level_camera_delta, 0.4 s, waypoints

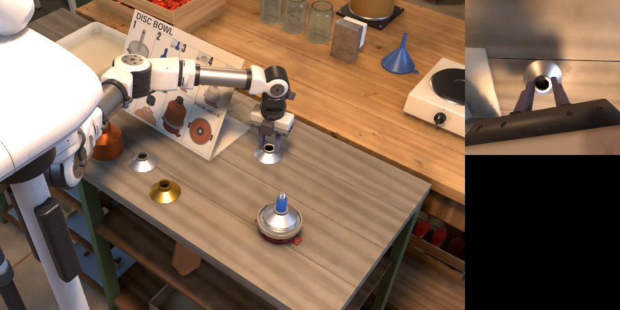R 116 1055 1165, -1 100 1, 92 1 -40, 34. Base. Camera 1087, 1 68 73, 100 -1 0

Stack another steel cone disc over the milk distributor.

R501452478500500500488 B500500500
